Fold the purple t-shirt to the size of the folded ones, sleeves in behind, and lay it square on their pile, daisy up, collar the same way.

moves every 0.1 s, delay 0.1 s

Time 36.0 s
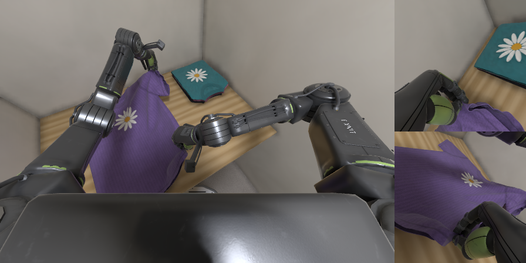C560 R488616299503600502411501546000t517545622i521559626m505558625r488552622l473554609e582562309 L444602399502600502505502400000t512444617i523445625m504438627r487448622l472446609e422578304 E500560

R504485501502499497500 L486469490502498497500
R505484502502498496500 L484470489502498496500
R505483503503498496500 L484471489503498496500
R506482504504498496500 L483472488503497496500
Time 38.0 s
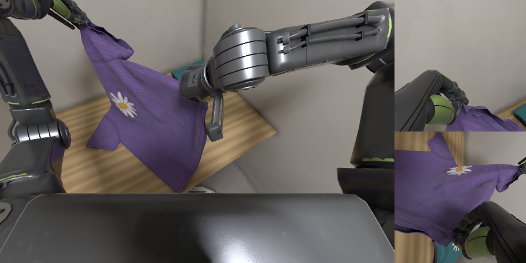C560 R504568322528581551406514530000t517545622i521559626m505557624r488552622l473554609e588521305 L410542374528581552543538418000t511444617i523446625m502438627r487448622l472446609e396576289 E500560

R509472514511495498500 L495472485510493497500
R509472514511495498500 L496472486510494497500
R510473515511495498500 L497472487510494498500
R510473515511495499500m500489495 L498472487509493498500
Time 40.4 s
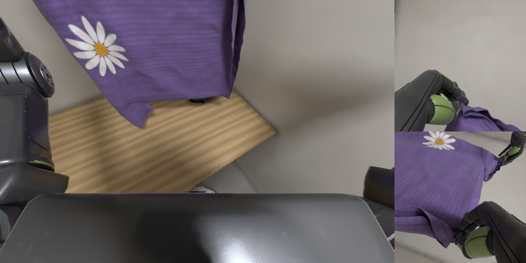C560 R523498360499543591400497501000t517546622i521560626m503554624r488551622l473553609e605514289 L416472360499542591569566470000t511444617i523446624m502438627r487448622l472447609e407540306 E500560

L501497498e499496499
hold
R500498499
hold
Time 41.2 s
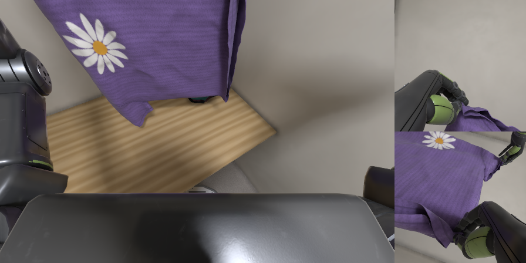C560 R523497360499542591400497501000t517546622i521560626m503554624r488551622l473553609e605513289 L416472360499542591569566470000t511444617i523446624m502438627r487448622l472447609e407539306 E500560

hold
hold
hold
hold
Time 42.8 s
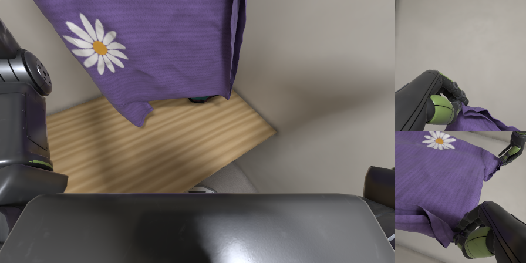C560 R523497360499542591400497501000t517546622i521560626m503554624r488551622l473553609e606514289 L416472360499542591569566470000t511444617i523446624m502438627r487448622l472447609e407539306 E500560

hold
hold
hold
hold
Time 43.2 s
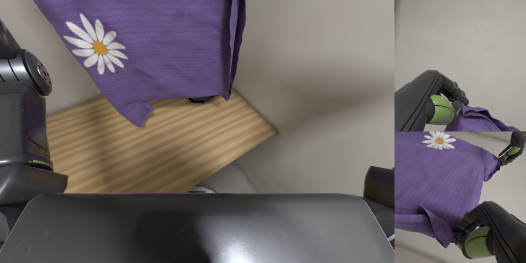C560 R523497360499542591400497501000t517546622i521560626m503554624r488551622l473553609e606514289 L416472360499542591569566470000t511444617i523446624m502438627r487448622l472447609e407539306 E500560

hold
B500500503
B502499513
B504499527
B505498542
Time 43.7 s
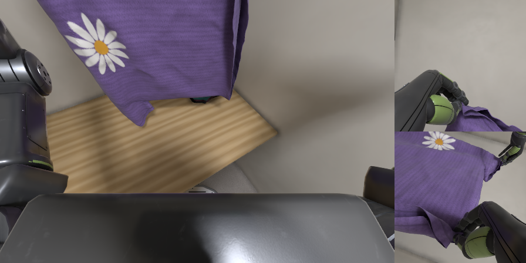C560 R524497360499542591400497501000t517546622i521560626m503554624r488551622l473553609e605514289 L416471360499542591568567470000t511444617i523446624m502438627r487448622l472447609e407539306 E500560

B506498553
B508498562
B509498568
Ri498472487 B509497572
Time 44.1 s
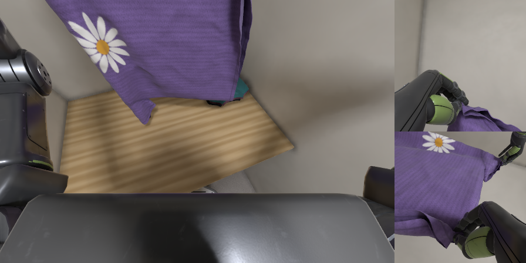C560 R523498360499542591400497501000t517547621i521560626m503554624r488551622l473553609e605514289 L416472360499542591569566470000t511444617i523446624m502438627r487448622l472447609e407539306 E500560

B509497573
B509498571
B508498565
B507498557
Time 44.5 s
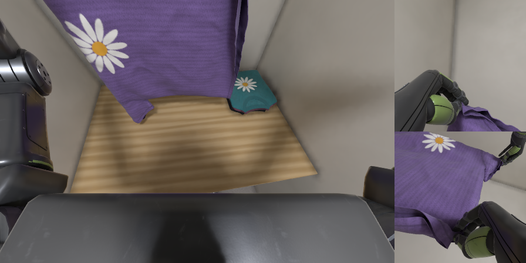C560 R523497360499542591400497501000t517547621i523560626m503554624r488551622l473553609e606514289 L416472359499542591569566470000t511444617i523446624m502439627r487448622l472447609e407539305 E500560

Rt504533478 B505498547
B504499534
B503499520
hold
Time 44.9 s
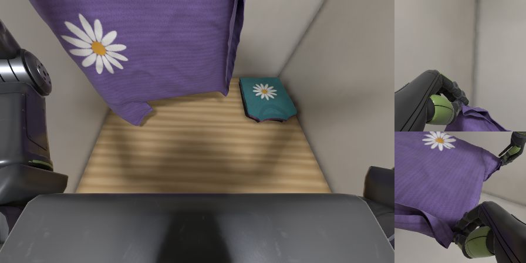C560 R523497360499542591400497501000t517547621i523560626m503554624r488551622l473553609e606513289 L416472359499542591569566470000t511444617i523446624m502439627r487448622l472447609e407539305 E500560

L502499499499499500500
hold
hold
hold
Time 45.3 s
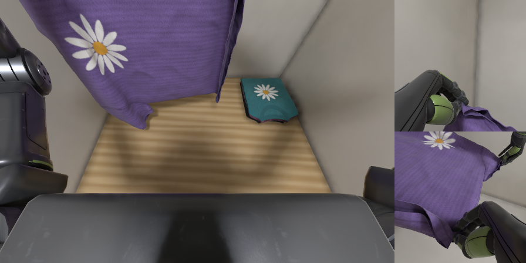C560 R523497360499542591400497501000t517547621i523560626m503554624r488551622l473553609e605514289 L416472359499543590569566470000t511444617i523446624m502439627r487448622l472447609e407539306 E500560

hold
hold
R502499501 L502498501
R504498504 L504498504
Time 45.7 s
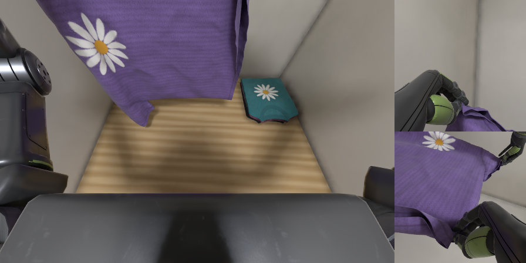C560 R524497360499542591400497501000t517547621i523560626m503554624r488551622l473553609e606514289 L417472360499543590569566470000t511444617i523446624m502439627r487448622l472447609e408539306 E500560

R507498507501500500500 L507497507501500500500
R509498510 L509497510502500500500
R511498514501500500500 L510496513502500500500
R512497515 L511496516502500500500
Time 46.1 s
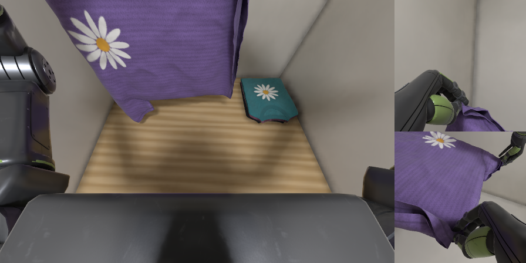C560 R527497364499542591400497501000t517547621i523560626m503554624r488551622l473553609e606515290 L419471364499541591569566471000t511444617i523446624m502439627r487448622l472447609e409539307 E500560

R512497516501500500500 L512495516503500500500
R512497516 L511495515
R512498515501501500500 L511495515502500500500
R511497515502501500500 L511495515503500500500
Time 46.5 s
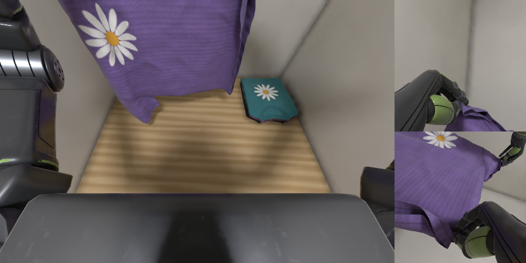C560 R532496373500541591400497501000t517547621i523560626m503554624r488551622l473553609e605517291 L425469373499538592569567473000t511444617i523446624m502439627r487448622l472447609e415538309 E500560

R511497515 L511496515
R512497515501500500500 L510496516502500500500
R512497516501500500500 L511496516502500500500
R511497516501500500500 L511496515502500500500
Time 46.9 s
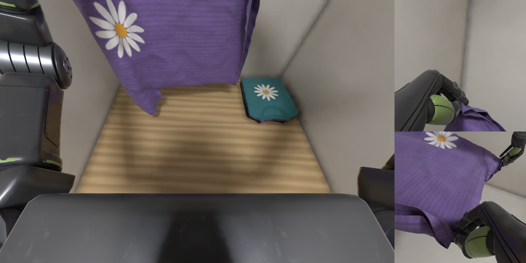C560 R537495381500539592400497501000t517547621i523560626m503554624r488551622l473553609e603518293 L430468380499536593569568475000t511444617i523446624m502439627r487448622l472447609e420537311 E500560

R511497515502500500500e495500504 L511495515503501500500
R512497515 L510495515
R512497515 L511495515502500500500e510495502
R511498515501500500500 L511495515503500500500e509493502
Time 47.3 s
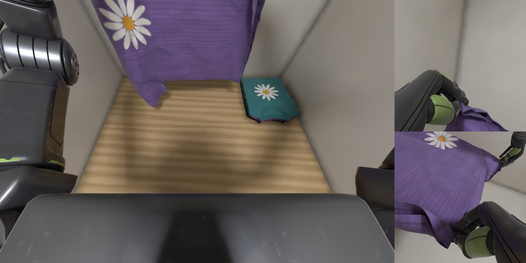C560 R542494388500538593400497501000t517547621i523560626m503554624r488551622l473553609e601518295 L435466388500533594568569476000t511444617i523446624m502439627r487448622l472447609e424535312 E500560

R511497515 L510496516
R511497515501501500500 L510497516502500500500
R511497515501501500500 L510495515502500500500
R510498515501500500500 L510495515502500500500
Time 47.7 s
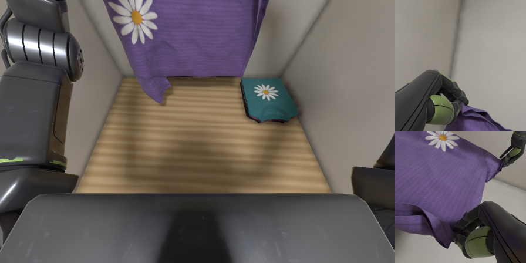C560 R547494396500536593400497501000t517547621i523560626m503554624r488551622l473553609e597518298 L440465396500530595568570478000t511444617i523446624m502439627r487448622l472447609e429532312 E500560

R511497515502500500500 L510496515503500500500
R511497515 L510496514503500500500
R510498513 L509496513502500500500
R508498511 L508496511
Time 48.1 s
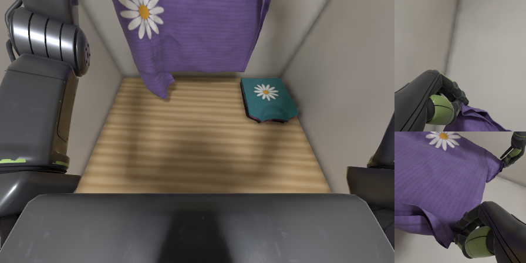C560 R552493403500535594400496501000t517547621i523560626m503554624r488551622l473553609e592518301 L445463403500527596568570480000t511444617i523446624m502439627r488448622l472447609e434529313 E500560

R505498508 L505497508501500500500
R503497504 L503497504502500500500
R501497501 L501498501
R500498499501500500500
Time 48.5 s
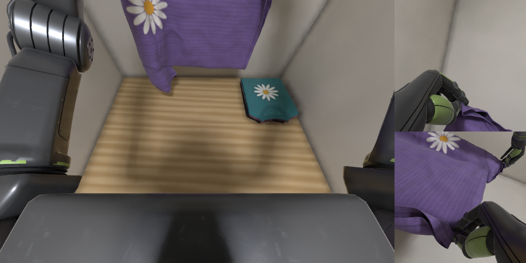C560 R554492406500535594400497501000t517547621i523560626m503554624r488551622l473553609e588516302 L447462406500525597568571481000t511444617i523446624m502439627r488448622l472447609e437527313 E500560

hold
R499500497
hold
R499499498
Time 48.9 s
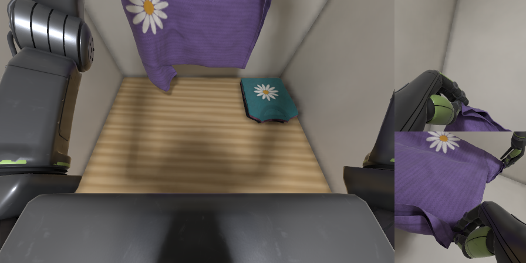C560 R554492406500534594400497501000t517547621i523560626m503554624r488551622l473553609e589517302 L447462406500525597568571481000t511444617i523446624m502439627r488448622l472447609e437527313 E500560

hold
hold
hold
hold
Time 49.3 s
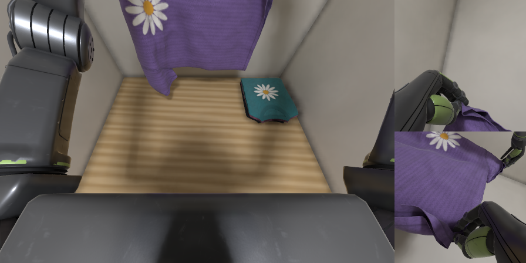C560 R554492406500534594400497501000t517547621i523560626m503554624r488551622l473553609e589517302 L447462406500525597568571481000t511444617i523446624m502439627r488448622l472447609e437527313 E500560

L498499497
R498498497
hold
hold
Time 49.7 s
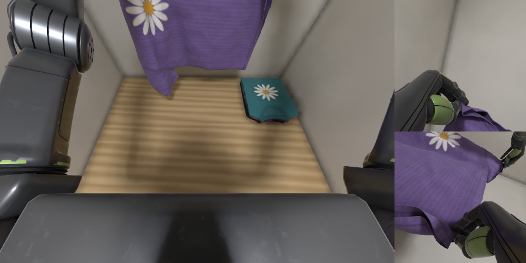C560 R554492406500534594400497501000t517547621i523560626m503554624r488551622l473553609e589516302 L447462406500525597568571481000t511444617i523446624m502439627r488448622l472447609e437527313 E500560

hold
hold
hold
hold
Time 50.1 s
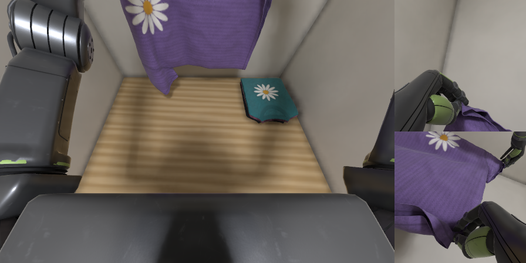C560 R554492406500534594400497501000t517547621i523560626m503554624r488551622l473553609e589516302 L447462406500525597568571481000t511444617i523446624m502439627r488448622l472447609e437527313 E500560

hold
hold
hold
hold
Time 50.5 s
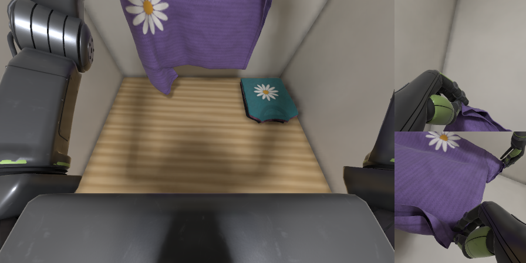C560 R554492406500534594400497501000t517547621i523560626m503554624r488551622l473553609e589516302 L447462406500525597568571481000t511444617i523446624m502439627r488448622l472447609e437527313 E500560

hold
hold
hold
hold
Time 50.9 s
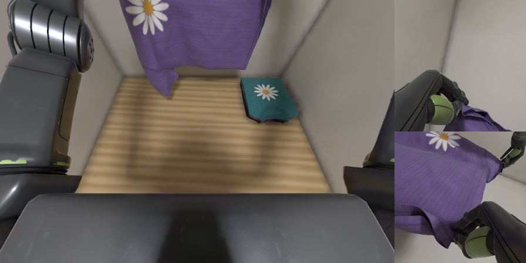C560 R554492406500534594400497501000t517547621i523560626m503554624r488551622l473553609e589516302 L447462406500525597568571481000t511444617i523446624m502439627r488448622l472447609e437527313 E500560

hold
hold
hold
hold
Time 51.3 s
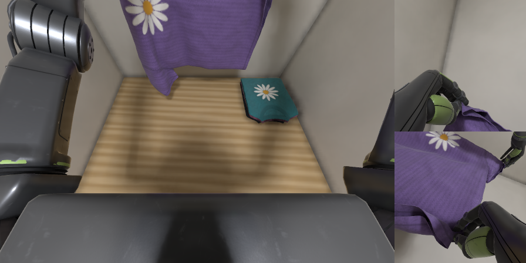C560 R554492406500534594400497501000t517547621i523560626m503554624r488551622l473553609e589516302 L447462406500525597568571481000t511444617i523446624m502439627r488448622l472447609e437527313 E500560

hold
hold
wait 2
R499500499 L499500501
R499501500 L498501505
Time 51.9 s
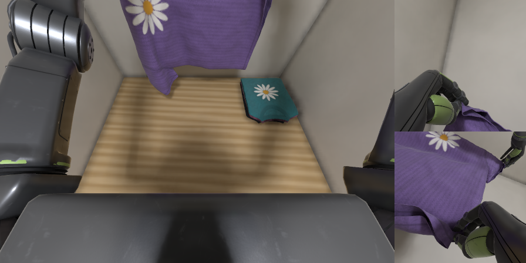C560 R554492406500534594400497501000t517547621i523560626m503554624r488551622l473553609e588517302 L447462406500525597568571481000t511444617i523446624m502439627r488448622l472447609e437527313 E500560

R499502502 L499502510
R499503504501500500500 L499503514
R499506506 L499505517
R500509507501500500500 L499508518
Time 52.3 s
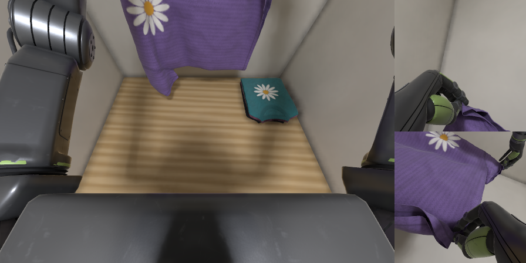C560 R554494408500534594400496501000t517547621i523560626m503554624r488551622l473553609e587517303 L447464412500525597568571481000t511444617i523446624m502439627r488448622l472447609e440524312 E500560

R500511506502500500500 L499511517
R499514505 L498514514
R499517502501501500500 L499518508
R499520500501501500500 L499521502
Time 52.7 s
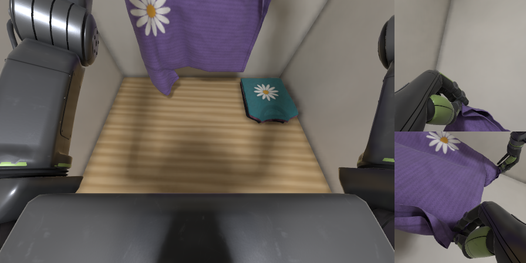C560 R554500412500532595400496501000t517547621i523560626m503554624r488551622l473553609e588522304 L447470420500525597568571481000t511444617i523446624m502439627r488448622l472447609e442525312 E500560

R500521499501500501500e512516497 L498521497
R499521498501500502500 L498521492
R499519496500501503500 L498520488499500500500e486525502
R499516493498502504500 L499517485498500500500
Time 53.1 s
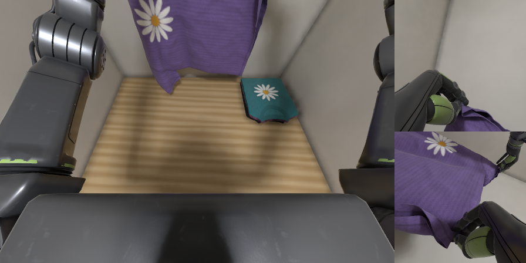C560 R554510412500531595400494502000t517547621i523560626m503554624r488551622l473553609e595529303 L447480419500525597568571481000t511444617i523446624m502439627r488448622l472447609e437537314 E500560

R499512488497502504500 L499513481498500500500
R499510484497501504500 L499510477498500500500
R499507481498501504500 L499508476498500500500
R499506478498502504500 L499506477498500500500
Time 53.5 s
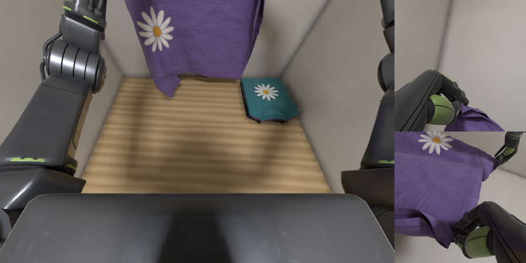C560 R554516407500535594401488505000t517548621i523560626m503554624r488551622l473553609e602533299 L447486411500528596568570479000t511444617i523446624m502439627r488448622l472447609e432545314 E500560

R499505477497501504500 L499505477498500500500
R499504477497501503500 L499505476498500500500
R499504478498501503500e515501487 L499505476498500500500e491509499
R498505477498501503500 L499505477498500500500e490508497
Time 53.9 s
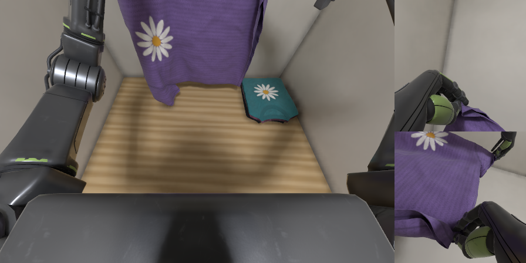C560 R554519398500539592402483507000t517548621i523560626m503554624r488551622l473553609e610535292 L447489401500531595568569477000t511444617i523446624m502439627r488448622l472447609e428551313 E500560

R499505477497501503500 L499506477498500500500
R499506478497501504500 L499507477498500500500
R499508480497501503500 L499508477498500500500
R499509481497502503500 L499509478497500500500
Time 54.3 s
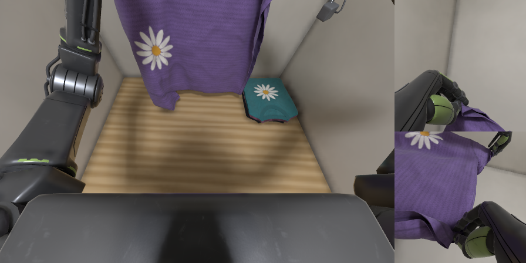C560 R554522389500542591403478510000t517548621i523560626m503554624r488551622l473553609e616536286 L447492391500534594568569475000t511444617i523446624m502439627r488448622l472447609e425555312 E500560

R499509480497502502500 L499510479497500500500
R498510480497501502500 L499510479497500500500
R498510481497501502500 L498510478497499500500
R499510481497501502500 L498510478498499500500
